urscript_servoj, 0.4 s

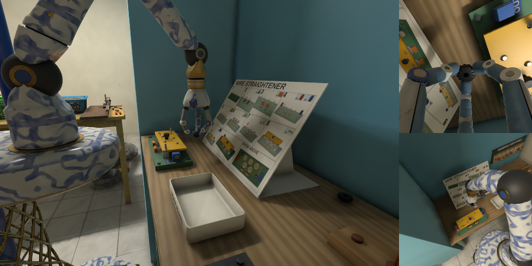R joints 0 26 3 113 -2 40 -122, 483 16 90, 1 0 -100, -59 81 -1, 24, tips 0 -19 146, 18 10 146, -17 10 146. Torso joints 535. Base. Camera 285 -586 280, 31 90 -29, 95 -32 1
servoj([-0.0002, 0.4550, 0.0470, 1.9734, -0.0369, 0.7019, -2.1254])
rq_move(213)
set_thumb([0.000, -0.019, 0.146])
set_index([0.018, 0.010, 0.146])
set_middle([-0.017, 0.010, 0.146])
set_torso([0.535])
set_base([0.000, 0.000, 0.0000])

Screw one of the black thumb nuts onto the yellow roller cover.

servoj([-0.1450, 0.4130, 0.1793, 2.0320, -0.1112, 0.6972, -2.3473])
rq_move(239)
set_thumb([0.000, -0.005, 0.140])
set_index([-0.001, 0.000, 0.136])
set_middle([0.001, -0.001, 0.136])
set_base([0.000, 0.000, -0.0001])
